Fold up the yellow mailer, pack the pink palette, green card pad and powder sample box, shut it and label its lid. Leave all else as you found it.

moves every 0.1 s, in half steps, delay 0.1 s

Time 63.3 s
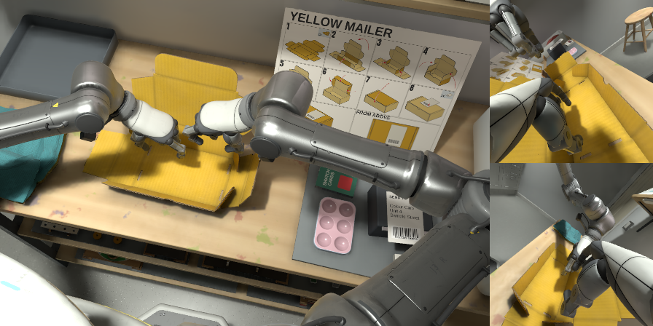C564 R488698356491600502403491524027t515521622i517581623m507547580r489544571e588643299 L456723366501600501402500519043t512490632i517408633m507453580r489456571e353677336

L427444488491468496500
R497498498 L406458489488452493500
L396464489486442495500
L400468490486444495500
L436480492492464497500
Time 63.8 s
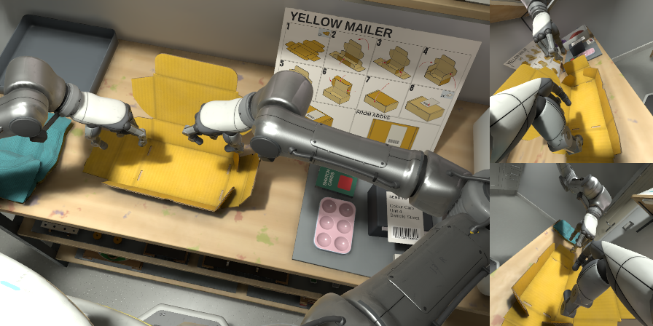C564 R487698356491600502403491524027t515521622i517581623m507547580r489544571e587643299 L432709363507599492402505479043t512490632i517408633m507453580r489456571e328668321

hold
hold
hold
hold
hold
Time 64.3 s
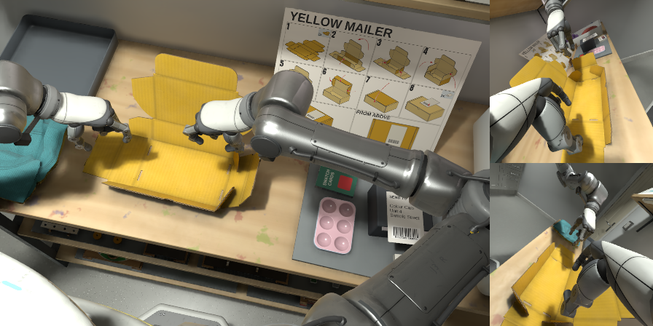C564 R488698356491600502403491524027t515521622i517581623m507547580r489544571e587643299 L429708363508599492404505473043t512490632i517408633m507453580r489456571e325667318

R499498494 L497498498
R500498493 L497498498
hold
hold
L500500497
hold
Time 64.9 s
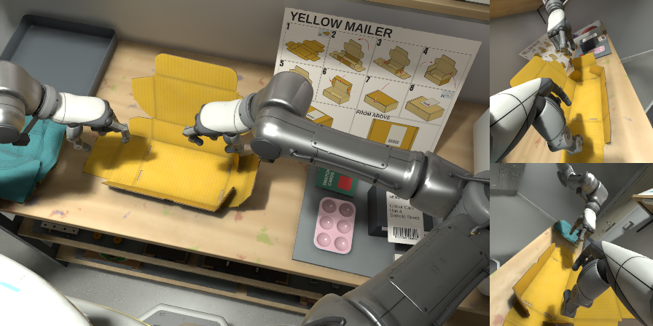C564 R488698355491600502403491524027t515521622i517581623m507547580r489544571e588643299 L429708363508599492404505473043t512490632i517408633m507453580r489456571e325667318

Ri500501501
Rt499496505i500506507m499501508
Rt497486511i503517512m499509530
Rt495476511i506525510m499537549
Rt496476505i505519504m501562542
Ri505510500m501546522
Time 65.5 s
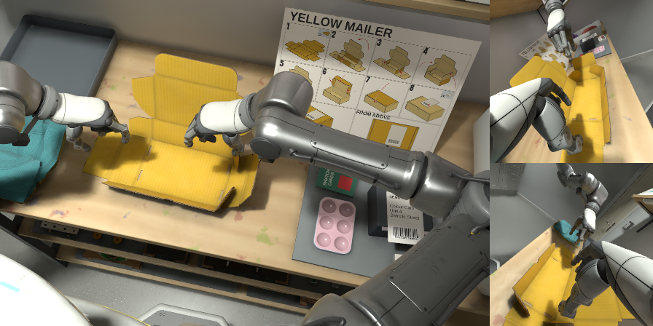C564 R488698355491600502403491524083t510497635i522609636m506583632r489544571e588643299 L429708363508599492404505473043t512490632i517408633m507453580r489456571e325667318

Rt499493498i504504499m501528503
Rm500511499
hold
R486508502500500497500t501504501i500496501m500496500 L494502495498490499500t501498497i500503497
R452530511497500490500t501508501i500493501m500490500 L480512487496468495500t502495494i500506494e486528452
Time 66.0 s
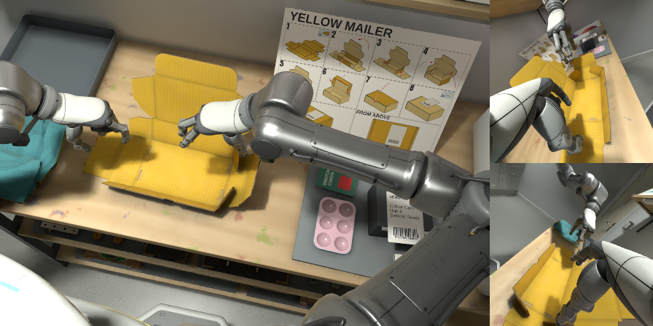C564 R487699356492600502403491524104t509491633i525611635m506611635r489544571e587644300 L428709363508599491405505470042t512489631i517409632m507453580r489456571e324667317

R428550516496500485500t502511501i500491500m500488500 L464522481495450494500t502492491i500509491e478546419
R433554512497500488500t502511500i500491499m500489500 L458528479496442492500t501495495i499504495
R457552508500500493500t502510500i500490500m500495500 L461528478496440492500t501497497i500504497
R480550500t501504500i500495500m500495500 L470528477496440492500t500498499
R493548500t501504500i500495500m500496500 L484534475498444496500
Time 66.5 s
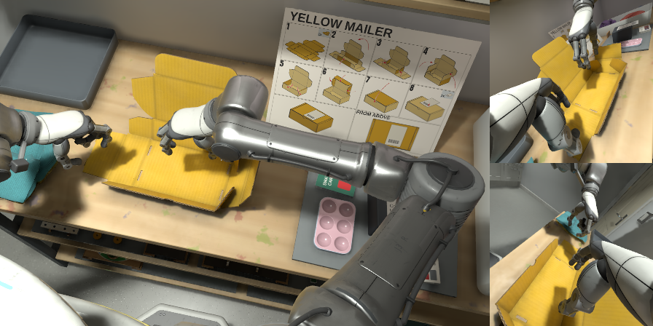C564 R474712359500600500403501524073t511507634i525596636m506596635r489544571e574654310 L419715358519598493431509428030t514482622i517419623m507453580r489456571e321681293

R498546499t500499500i500501500m501500500 L503548472502458504500t500498500
R498548499t500509500i500496500m500497500r500500499 L523560470507472510500t500498501i501504499m500500499
R497548500t500499500i500499500m500499500r500499500 L538570469509480514500t500501500i500500501m500500499
R497548500t500502500m500498500r500500501 L542562471509486514500t500501500i500501500m500501500
R498546499t500498500i500499500r500500501 L529534482t500499499i499498500m500500501
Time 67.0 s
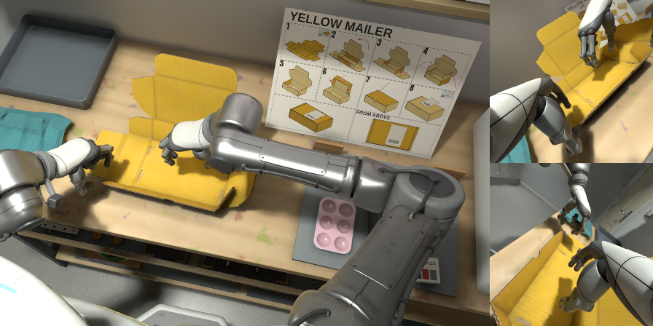C564 R473724359500600500403500524067t512510634i525593636m507593635r489543571e572660309 L423729352514599501450508414027t515480623i517421623m507453580r489456571e333698279

R498546496 L512510491503498502500
R497546498
R496542499
R498536499
R500528500
